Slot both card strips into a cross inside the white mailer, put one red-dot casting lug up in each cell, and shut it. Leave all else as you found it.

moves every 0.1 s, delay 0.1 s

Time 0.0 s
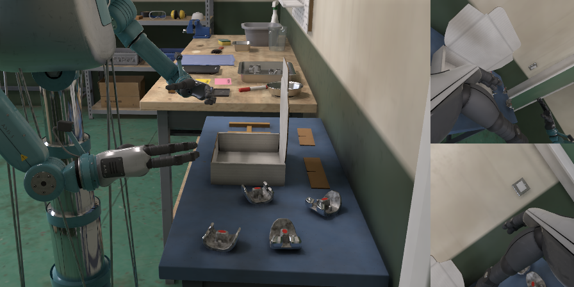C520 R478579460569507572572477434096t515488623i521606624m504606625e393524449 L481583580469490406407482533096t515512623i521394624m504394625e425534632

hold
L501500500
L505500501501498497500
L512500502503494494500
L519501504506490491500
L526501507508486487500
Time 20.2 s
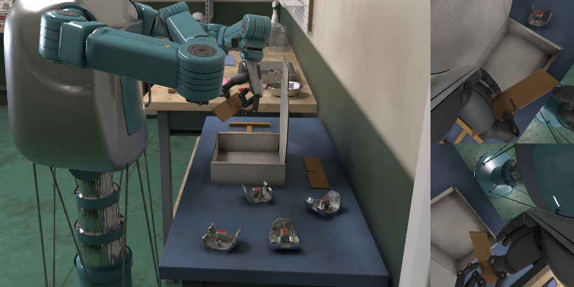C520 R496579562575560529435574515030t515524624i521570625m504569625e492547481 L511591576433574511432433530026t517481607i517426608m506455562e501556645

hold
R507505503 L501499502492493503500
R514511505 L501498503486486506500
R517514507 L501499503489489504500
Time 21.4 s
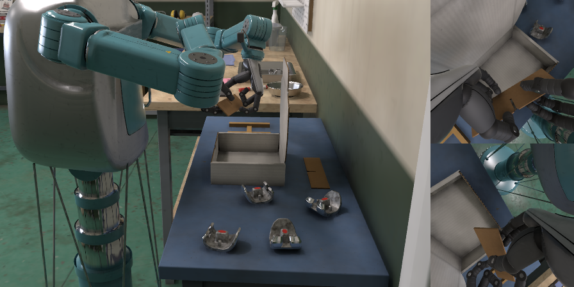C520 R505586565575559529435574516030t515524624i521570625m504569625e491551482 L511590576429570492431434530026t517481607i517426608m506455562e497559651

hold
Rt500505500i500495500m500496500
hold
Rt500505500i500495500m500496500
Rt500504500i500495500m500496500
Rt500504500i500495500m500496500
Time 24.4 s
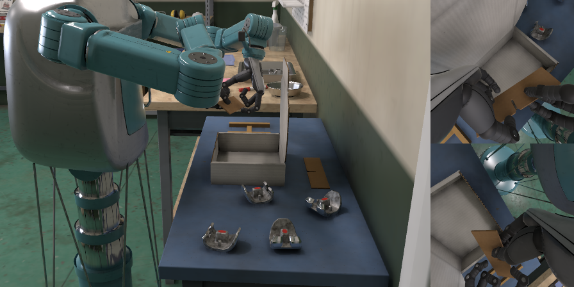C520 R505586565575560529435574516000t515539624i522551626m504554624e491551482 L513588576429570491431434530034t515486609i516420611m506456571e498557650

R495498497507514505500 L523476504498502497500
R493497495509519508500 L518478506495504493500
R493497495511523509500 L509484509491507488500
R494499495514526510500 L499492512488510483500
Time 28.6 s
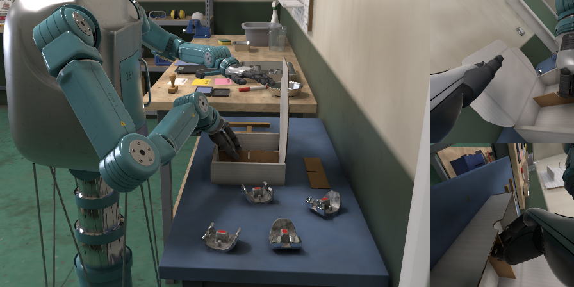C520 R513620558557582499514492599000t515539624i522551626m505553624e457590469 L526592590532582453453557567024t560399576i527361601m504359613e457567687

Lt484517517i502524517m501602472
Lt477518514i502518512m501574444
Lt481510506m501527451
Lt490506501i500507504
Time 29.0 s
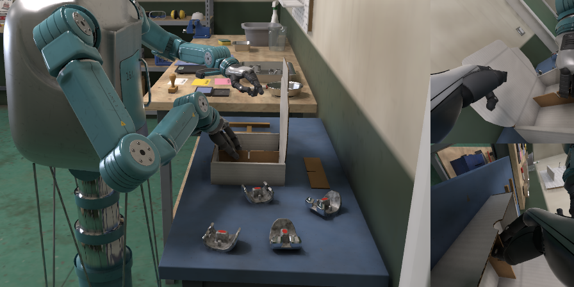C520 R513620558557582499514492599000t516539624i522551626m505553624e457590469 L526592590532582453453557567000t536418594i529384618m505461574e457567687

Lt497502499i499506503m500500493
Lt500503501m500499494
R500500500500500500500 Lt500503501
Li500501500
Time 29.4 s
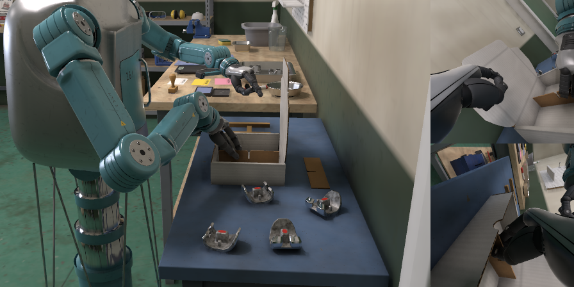C520 R513620558557582499514492599000t516539624i522551626m505554624e457590469 L526592590532582453453557567000t533421594i529390621m505460564e457567687

hold
hold
R500500500
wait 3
Rt503512496i498492497m500497499 L504487509498496502500
Rt501503499i499498499m500499499 L509473519497491503500
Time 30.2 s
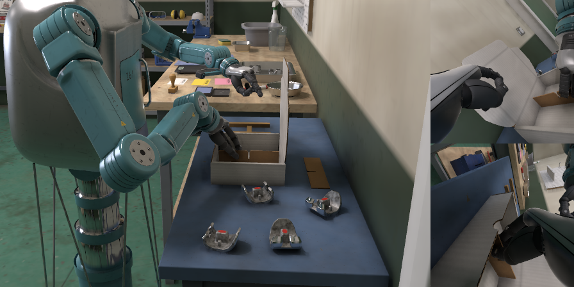C520 R513620558557582499514492599000t516539624i522551626m505554624e457590469 L526592591532582453452557567000t533422595i529390621m505460564e456566688

Rt500499500i500501500m500501500 L514465526496489504500
Rt500499500i501501500m500501500 L518464528496489505500
Rt500498500i501502500m500502500 L525471524498491505500
Rt500498500i500502500m500503500 L531481518500495505500
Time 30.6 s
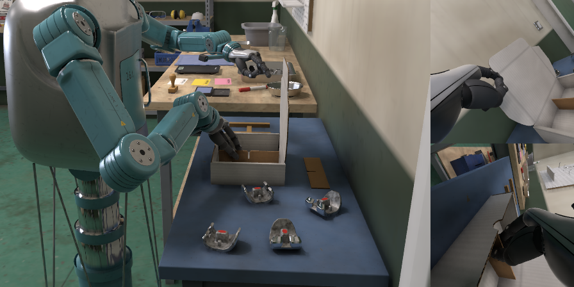C520 R513620558557582499514492599002t515537625i522553626m505555625e457590469 L533577602534582454439557555000t533422595i529390621m505460564e456558691

Rt500494499i500508499m500507500 L539494510503501505500
R500499500t500494500i499510500m500507501 L544506503507506505500
R497495500 L545518494510510505500
R492490499i499504500 L543528487512513505500
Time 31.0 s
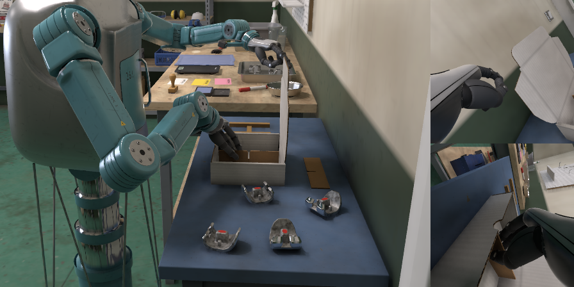C520 R513619558557582499514492599015t515532624i522561626m505562625e457590469 L550577605526587458437548561000t533422595i529390621m505460564e471562682

R486480499m499501500 L537537480513515504500
R483472500 L530543476515515504500
R485469498500500501500 L521547473516514504500
R488471493501500502500 L514548472515512504500
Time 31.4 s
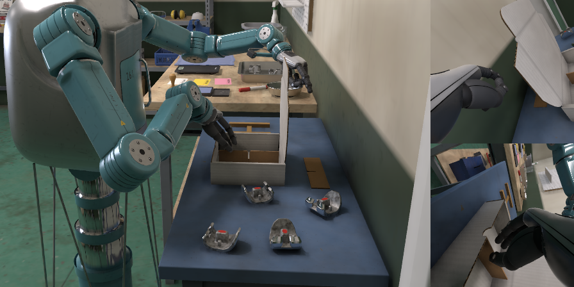C520 R507610558557582499514491599018t515530624i521563625m504563625e458589468 L563593596511595472450530581000t533422595i529390621m505460564e488566662

R496478483503500502500 L508544474513511503500
R505486472505501503500 L504538477512509503500
R512492461508502504500 L501530481510507502500
R516494452512504504500 L501523486507505501500
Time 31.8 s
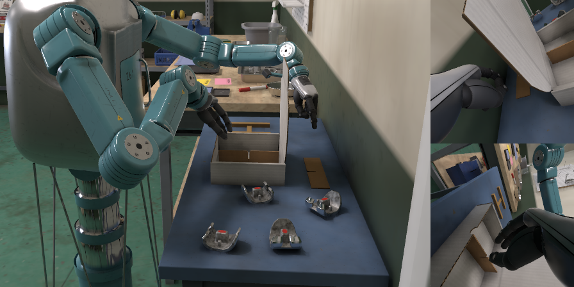C520 R506602549554584503515487598018t515530624i521564625m504563625e455581456 L566611586503599489463511592000t533422595i529390621m505460564e496567646

R517492447517509503500 L500513493
R516489445520514501500 L500504498501501500500
R514488445521518500500 L500500500501500500500
R513488445520519500500
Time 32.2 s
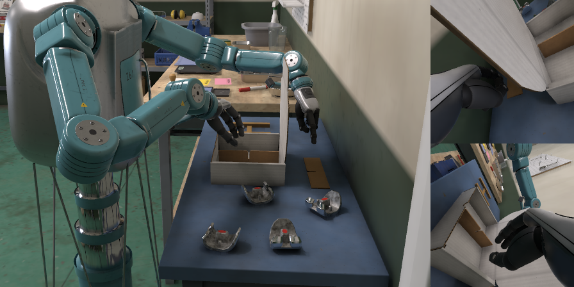C520 R513598527553583517530463588018t515530624i521564625m504563625e436568439 L566616584502600494466507594000t533422595i529390621m505460564e497567643

R511489449515517502500
R509490454510515503500
R507493462506512503500
R505495470504508503500
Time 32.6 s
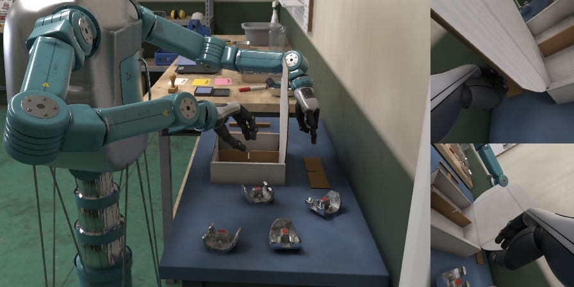C520 R517593507555581520551449569018t515530624i521564625m504563625e425556432 L566616584502600494466506594000t533422595i529390621m505460564e497567643

R503497483502504502500
R502499494
hold
R500500500
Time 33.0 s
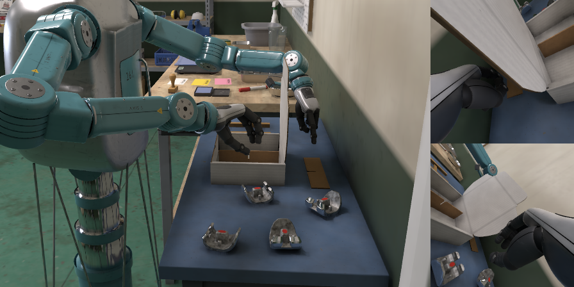C520 R518592500554582520555448565018t515530624i521564625m504563625e423552431 L566616584502600494466506594000t533422595i529390621m505460564e497567643

L500502500
L500511500
L501520500
L501524500
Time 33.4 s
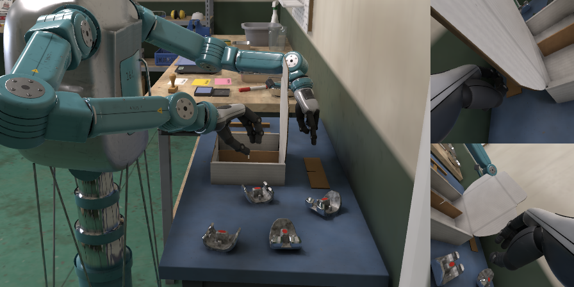C520 R518592500554582520555448565018t515530624i521564625m504563625e423552431 L566619584502600494466506594000t533422595i529390621m505460564e497568641

L500523500
L500519500
L500514501
L500508500
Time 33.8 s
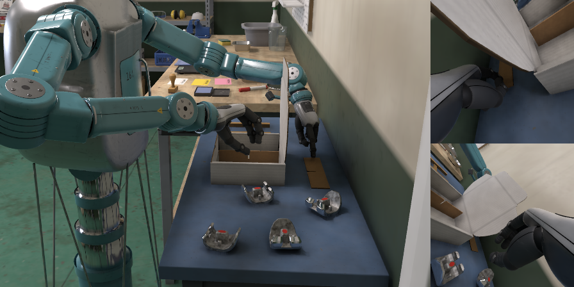C520 R518592500554582520555448565018t515530624i521564625m504563625e423552431 L566627584502600494466506594000t533422595i529390621m505460564e496571638

hold
L499502500500500500500
hold
L500502500
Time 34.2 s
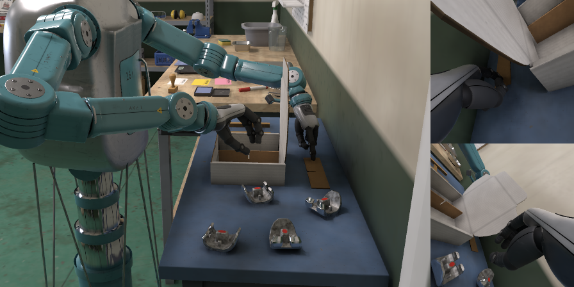C520 R518592500554582520555448565018t515530624i521564625m504563625e423552431 L566628584502600493466507594000t533422595i529390621m505460564e496571638

Li500501501
hold
L500502501
L500503508
L501504516501499500500
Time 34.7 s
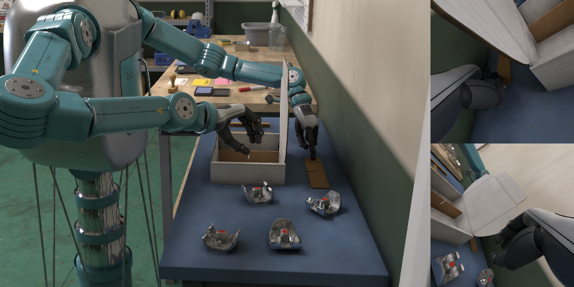C520 R518592500554582520555448565018t515530624i521564625m504563625e423552431 L566628585502600493466508594000t533422595i529388621m505460564e495571639

L501503523i500502501
L501503528501499501500
L501503530501499501500
L501501529501498500500i499502500
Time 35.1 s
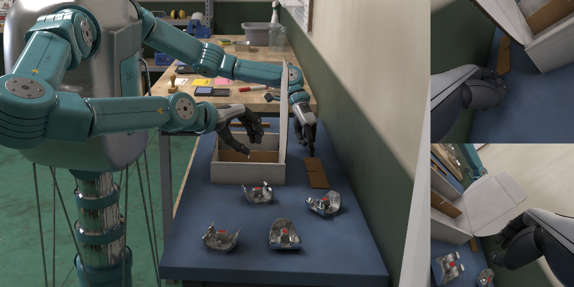C520 R518592500554582520555448565018t515530624i521564625m504563625e423552431 L567629595502600493465508593000t533422595i530388621m505460564e494571644

L501501529501498500500
L502501529i499503501e498495513
L502501529501498500500i499504501e498494513
L501501529501497500500i499505502
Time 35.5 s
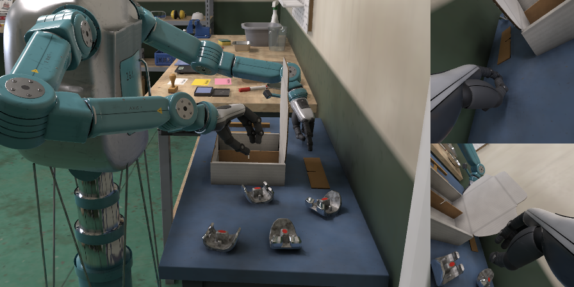C520 R518592500554582520555448565018t515530624i521564625m504563625e423552431 L568629607503600493462507592000t533422595i529389621m505460564e493570650

L500501529501497501500
L500501528501497501500i499504502
L501501528501497500500
L501502528500497500500
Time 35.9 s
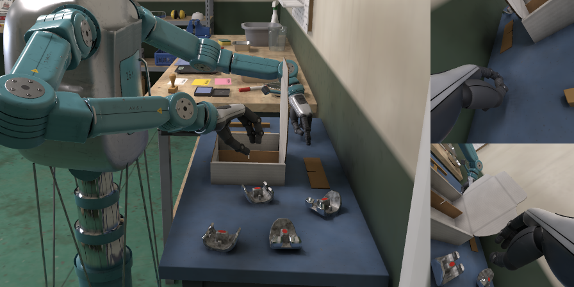C520 R518592500554582520555448565018t515530624i521564625m504563625e423552431 L568629619503600493458507591000t533422595i529390621m505460564e491569654

L501502529501497500500i500504501
L500502529501497500500
L499502529501495501500
L499502529501494501500
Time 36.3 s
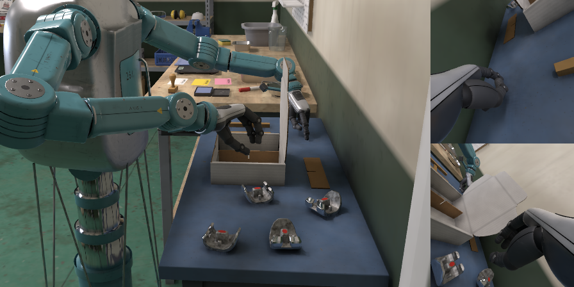C520 R518592500554582520555448565018t515530624i521564625m504563625e423552431 L568629631503600493453507588000t533422595i529391621m505460564e489568658

L499502529501493500500i499503501
L499502528501493500500
L498502524501494500500
L499500520501494501500
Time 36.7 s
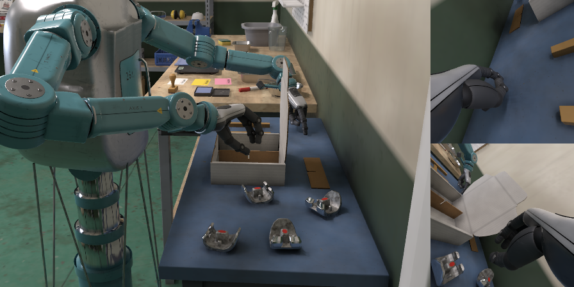C520 R518592500554582520555448565018t515530624i521564625m504563625e423552431 L568629642504600494445507584000t533422595i529391621m505460564e487568663

L499491511i499503501
L499481504501499500500
L498471498500500498500i500499500
L494469494500499495500i500497499e483492526
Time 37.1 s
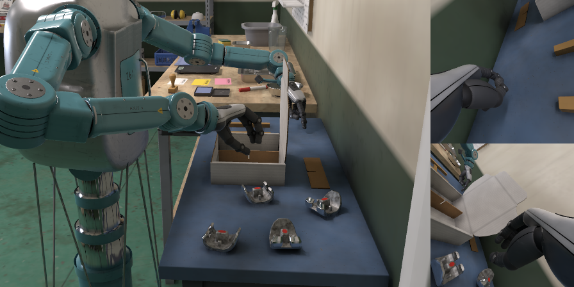C520 R518592500554582520555448565018t515530624i521564625m504563625e423552431 L567622645505600495443507582000t533422595i528393622m505460564e484566668

L486477487499498489500
L477488481498497483500
L468491477496495478500
L461489475493493476500
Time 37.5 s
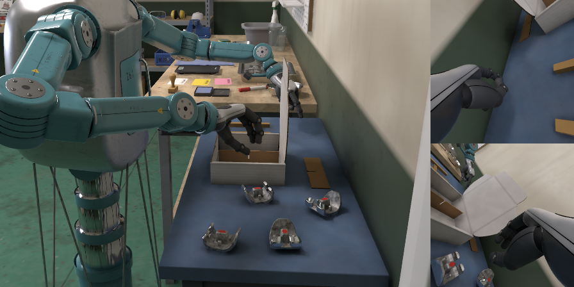C520 R518592500554582520555448565018t515530624i521564625m504563625e423552431 L559615638527596494442522578000t533422595i528390621m505460564e467565683

L463486479490493480500i501500500
L471483487488494487500
L477483493488494491500
L478483494489494492500
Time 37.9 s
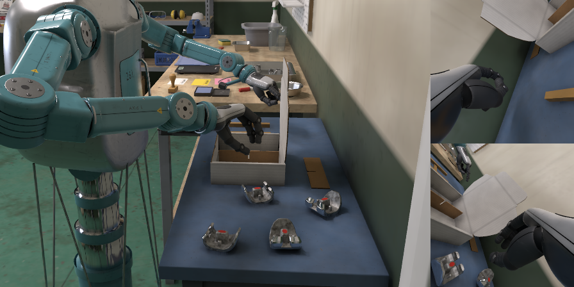C520 R518592500554582520555448565018t515530624i521564625m504563625e423552431 L547607632549586484442546567000t533422595i529390621m505460564e451560693

L476481494489494494500
R500500500 L475478496488493497500
L475478498487492499500
L476478501489492503500
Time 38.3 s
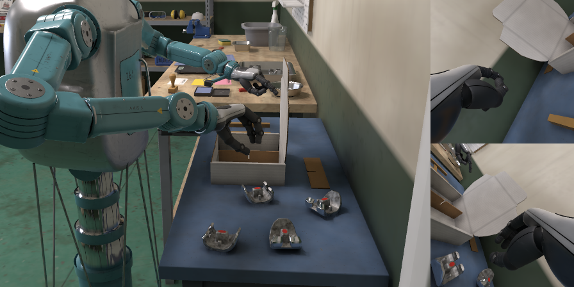C520 R518592500554582520555448565018t515530624i521564625m504563625e423552431 L537598630556579475439560552000t533422595i529390621m505460564e435566693

L478479502491493509500
L484485501494495510500
L493494500
hold
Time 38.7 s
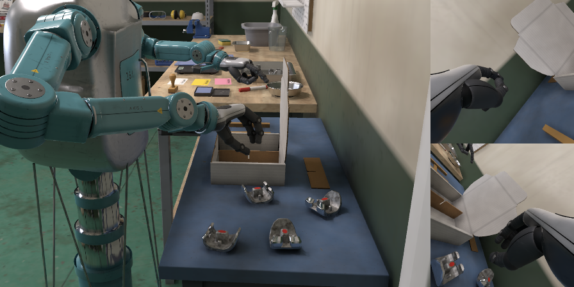C520 R518592500554582520555448565018t515530624i521564625m504563625e423552431 L530592630549582471429557542000t533422595i529390621m505460564e428567692

hold
L509504492502503505500
L518508484504506509500
L525511482505508510500e547495499
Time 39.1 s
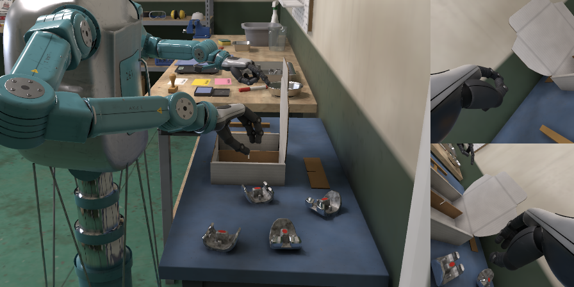C520 R518592500554582520555448565018t515530624i521564625m504563625e423552431 L533594627543586472428551546000t533422595i529390621m505460564e436565693

L527514481505509510500e545514487
L527516476504511509500e544527476
L530518471502513508500e546529468
L536522467501515507500
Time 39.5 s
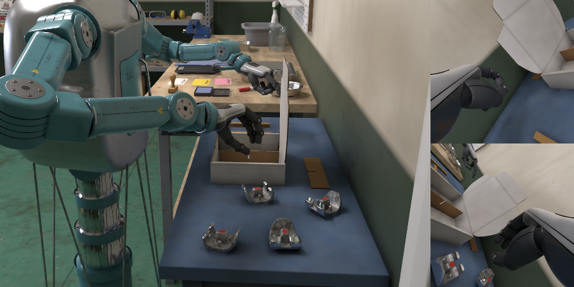C520 R518592500554582520555448565018t515530624i521564625m504563625e423552431 L544601617526592472430538560000t533422595i529390621m505460564e455573684

L538525463501517505500
L538526462500517503500
L534526461500517501500
L530526459502516498500
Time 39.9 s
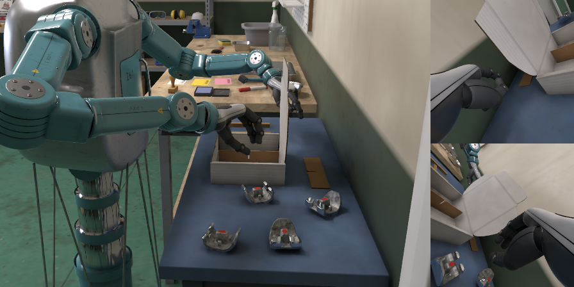C520 R518592500554582520555448565018t515530624i521564625m504563625e423552431 L559612601513594467445534576000t533422595i529390621m505460564e477580664

L523525459503515495500
L515522462504513493500
L508518468505510491500
L504513474505508491500
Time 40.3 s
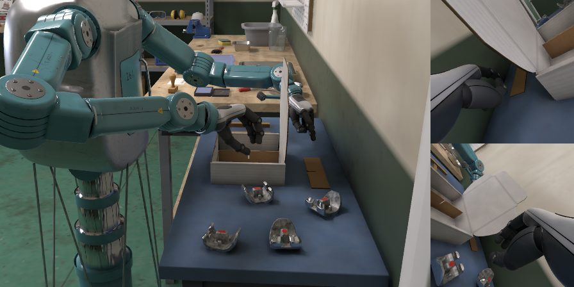C520 R518592500554582520555448565018t515530624i521564625m504563625e423552431 L566621584515594469464534587000t533422595i529390621m505460564e487580645

L501509482503505493500
hold
L500501499
hold
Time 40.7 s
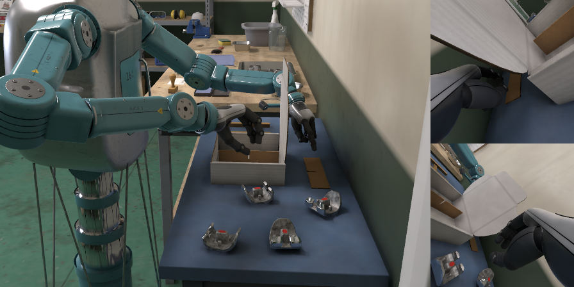C520 R518592500554582520555448565018t515530624i521564625m504563625e423552431 L567623579519594471471534589000t533422595i529390621m505460564e488581642

hold
hold
L500512500
L500523499
L500524499
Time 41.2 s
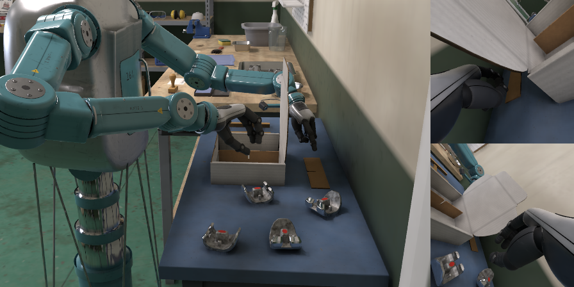C520 R518592500554582520555448565018t515530624i521564625m504563625e423552431 L567627580519594471470534589000t533422595i529390621m505460564e488582640

L500517499
L500509500
L500503500
hold
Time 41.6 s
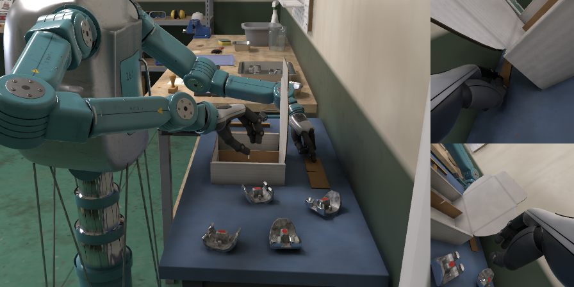C520 R518592500554582520555448565018t515530624i521564625m504563625e423552431 L567632579519594470470534589000t533422595i529389621m505460564e487583638

Li499501501
hold
L501502502
L501502504i500502501
L501502507
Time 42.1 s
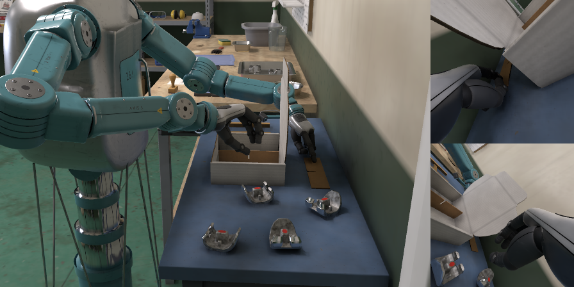C520 R518592500554582520555448565018t515530624i521564625m504563625e423552431 L567632580519593470471535589000t533422595i529388621m505460564e488583638

L501502511
L501501512i499505501
L501501511
hold
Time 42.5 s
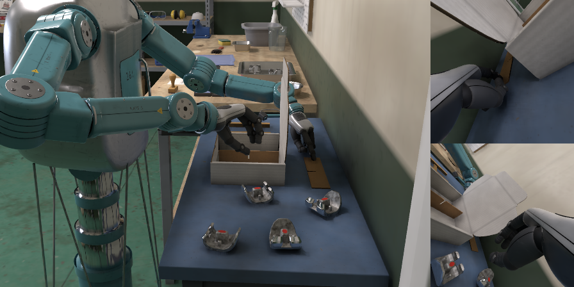C520 R518592500554582520555448565018t515530624i521564625m504563625e423552431 L567632584519593470471535589000t533422595i529389621m505460564e487582640

L500502503i500504502
Li500505502
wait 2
L500502497499500500500
L499502493498500499500i500506502
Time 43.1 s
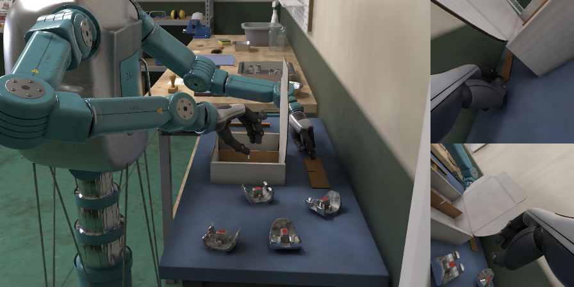C520 R518592500554582520555448565018t515530624i521564625m504563625e423552431 L567632584519593469471535589000t533422595i529390621m505460564e487583640

L498502490i500505502
L498503489
L499506492500501500500
L499508496
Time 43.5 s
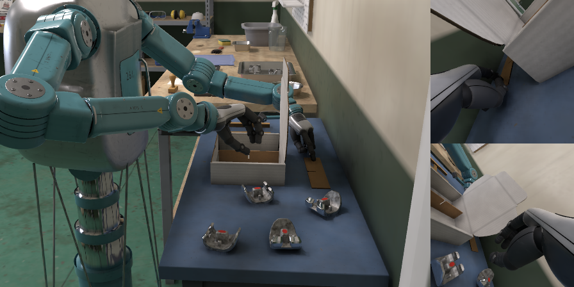C520 R518592500554582520555448565018t515530624i521564625m504563625e423552431 L567633581520592467471538588000t533422595i528392622m505460564e487583638

L499509500i501502501
L500509502
L500508506
L500506509
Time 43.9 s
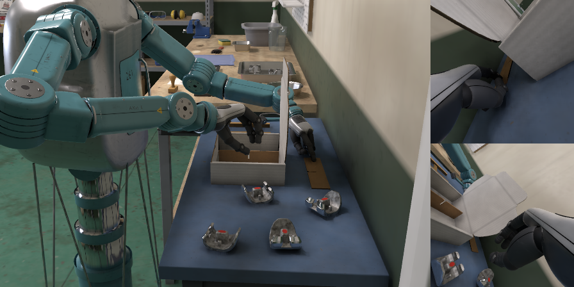C520 R518592500554582520555448565018t515530624i521564625m504563625e423552431 L567634581521592465472539587000t533422594i529387620m505460564e487583637

L501506512
L501505514
L500505511t499500501i499509504
Li499510504
